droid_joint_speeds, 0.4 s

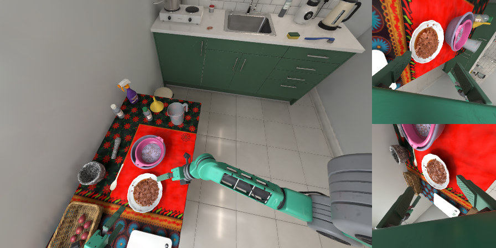R joints -17 -67 61 93 46 -60 61, 343 -34 179, 45 54 -71, -45 -55 -70, 104. L joints 24 -54 88 50 79 -108 28, 388 224 177, 24 -66 -71, 25 -66 70, 104. Torso joints 481. Base. Camera 242 -49 855, 31 -36 -88, -75 -66 0

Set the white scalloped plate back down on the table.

done
